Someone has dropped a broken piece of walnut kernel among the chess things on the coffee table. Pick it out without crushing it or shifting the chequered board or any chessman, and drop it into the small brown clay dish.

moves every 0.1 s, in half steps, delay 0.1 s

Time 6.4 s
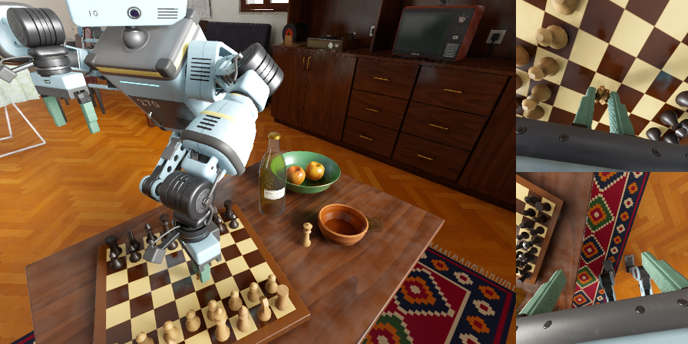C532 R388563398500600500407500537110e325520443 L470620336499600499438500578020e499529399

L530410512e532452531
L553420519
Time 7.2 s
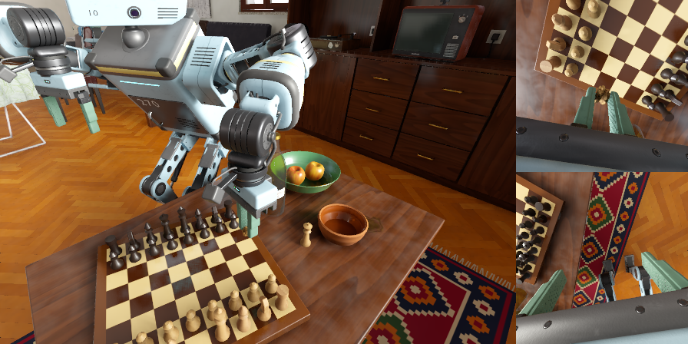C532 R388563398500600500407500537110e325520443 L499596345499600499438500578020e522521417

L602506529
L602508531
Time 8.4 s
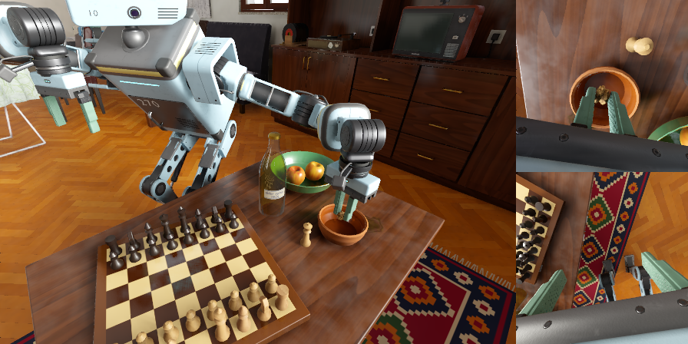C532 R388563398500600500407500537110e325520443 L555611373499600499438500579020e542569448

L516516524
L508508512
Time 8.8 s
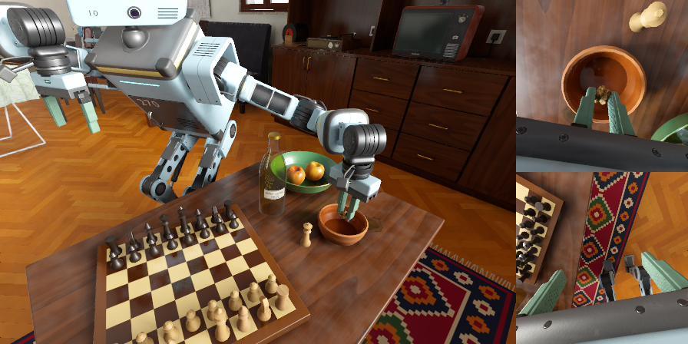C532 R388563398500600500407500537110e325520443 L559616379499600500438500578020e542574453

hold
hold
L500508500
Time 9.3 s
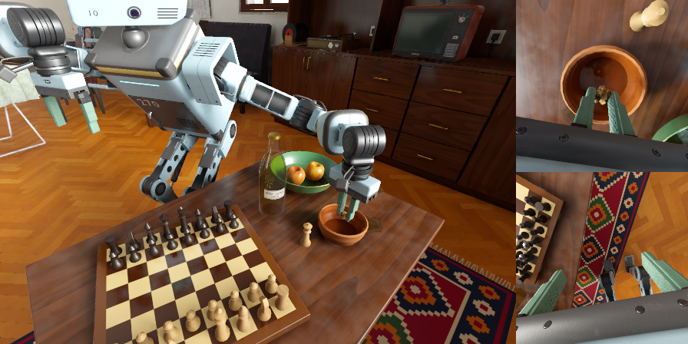C532 R388563398500600500407500537110e325520443 L559617379500600500438500578020e541574453

L497546504
L500542502
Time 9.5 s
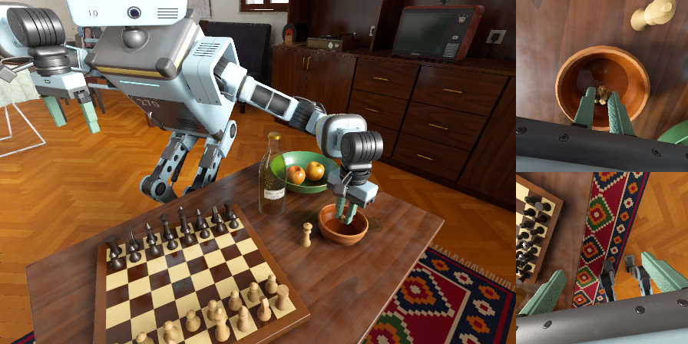C532 R388563398500600500407500537110e325520443 L559622380500600500438500578020e541575454

L500528500500500500512
L500514500
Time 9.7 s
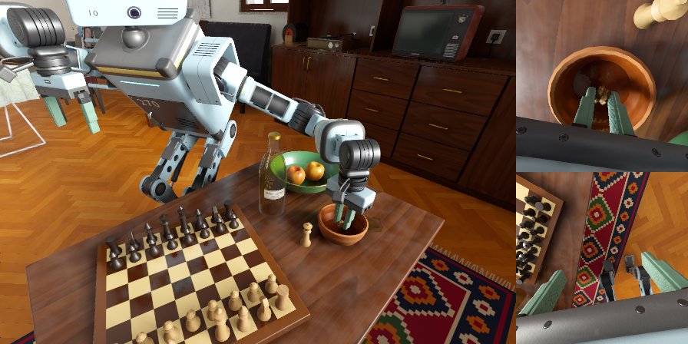C532 R388563398500600500407500537110e325520443 L559626380499600500438500578020e541577455

hold
hold
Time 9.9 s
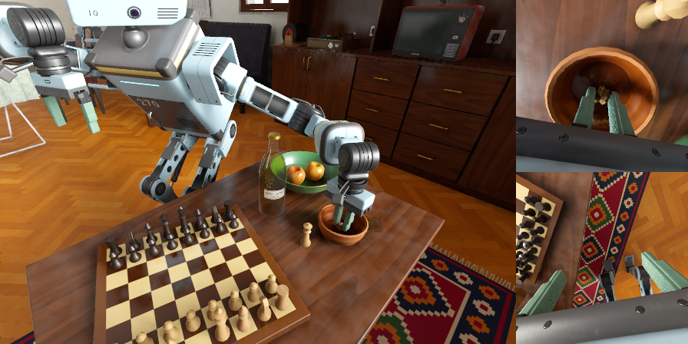C532 R388563398500600500407500537110e325520443 L559627380500600500438500578020e540577455

L500500500
hold
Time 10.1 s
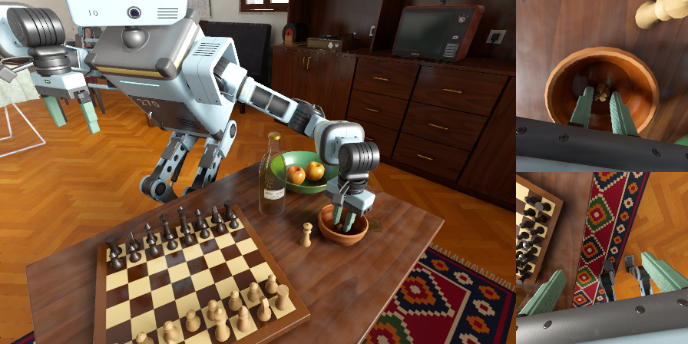C532 R388563398500600500407500537110e325520443 L559627380500600500438500578032e540577455

hold
hold
L500486500
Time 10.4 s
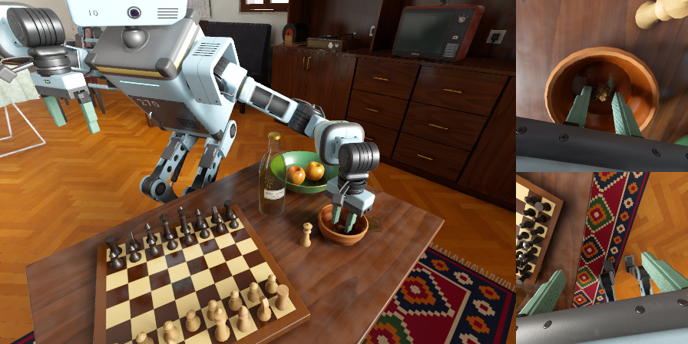C532 R388563398500600500407500537110e325520443 L559627380500600500438500578032e540577455

L500470500
L500444500
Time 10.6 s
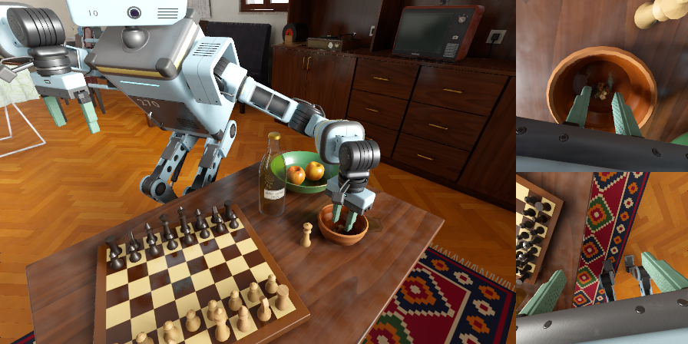C532 R388563398500600500407500537110e325520443 L559625380499600500438500578032e541577455

L500424502500500500528
L500418502
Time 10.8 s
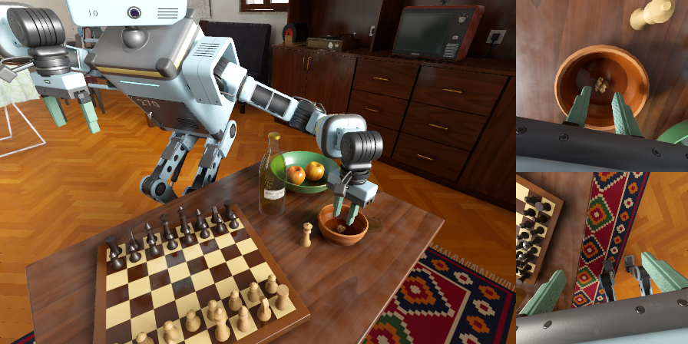C532 R388563398500600500407500537110e325520443 L559618380500600500438500578033e541575454

L500424502e513460497
L498442500e513460498
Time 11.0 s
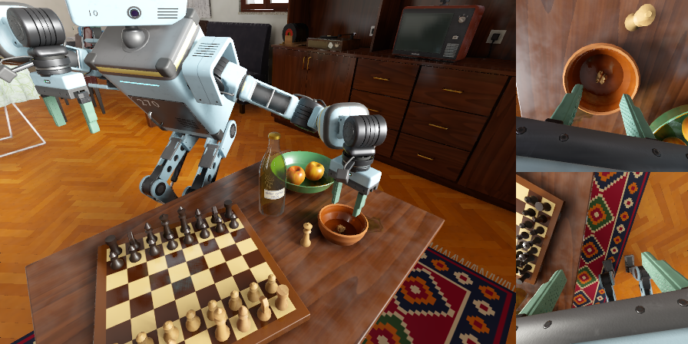C532 R388563398500600500407500537110e325520443 L559609380499600499438500578060e542573454

L498466500e506476499
L500486500e502490498
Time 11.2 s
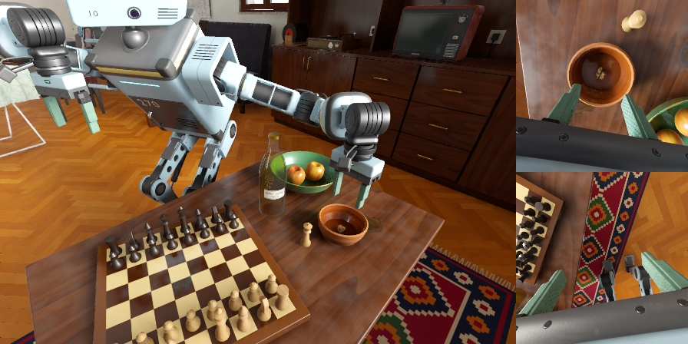C532 R388563398500600500407500537110e325520443 L558603380499600500438500578060e543568453

Le502494500
L500500500
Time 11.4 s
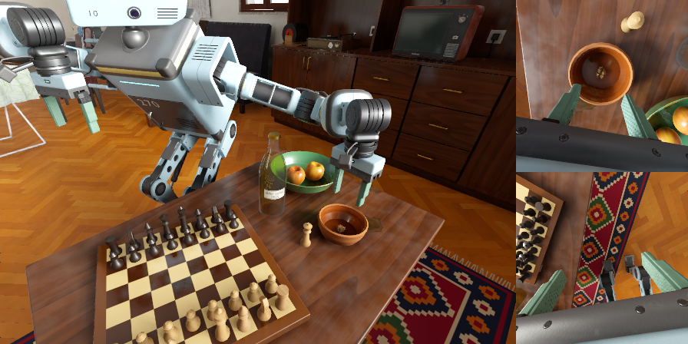C532 R388563398500600500407500537110e325520443 L559602380499600500438500578060e544567453

hold
hold
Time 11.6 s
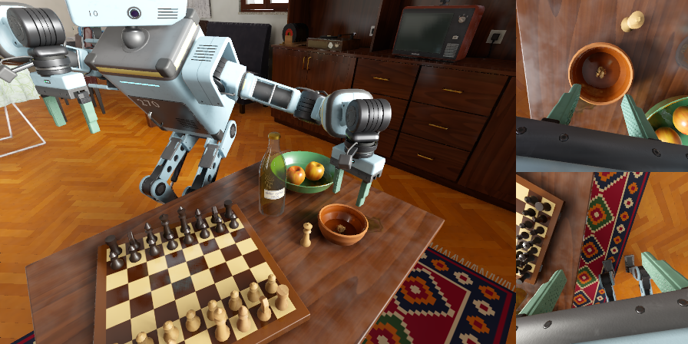C532 R388563398500600500407500537110e325520443 L559602380499600500438500578060e544566453

hold
hold
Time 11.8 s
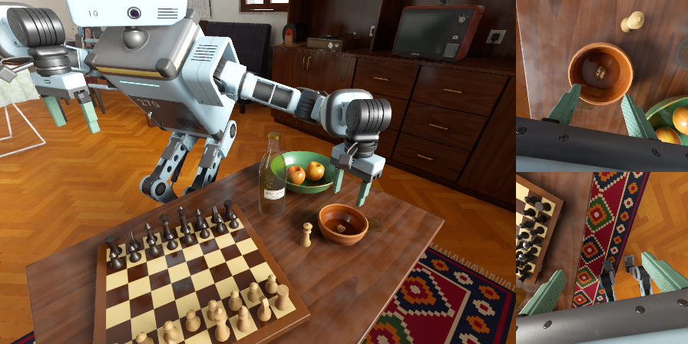C532 R388563398500600500407500537110e325520443 L559602380499600500438500578060e544566453

hold
hold
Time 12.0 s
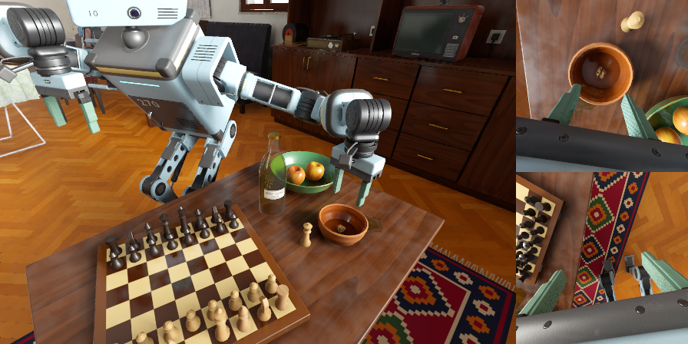C532 R388563398500600500407500537110e325520443 L559602380499600500438500578060e544566453

hold
hold
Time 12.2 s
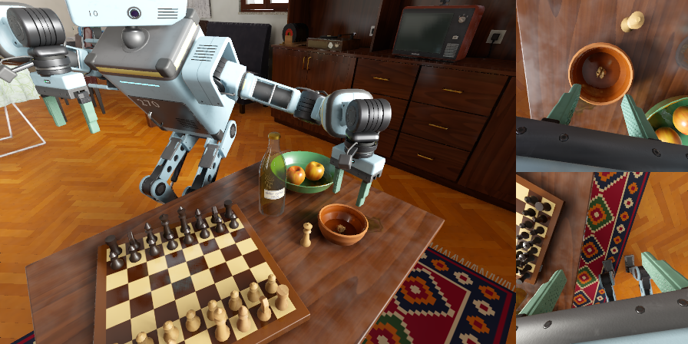C532 R388563398500600500407500537110e325520443 L559602380499600500438500578060e544566453

done
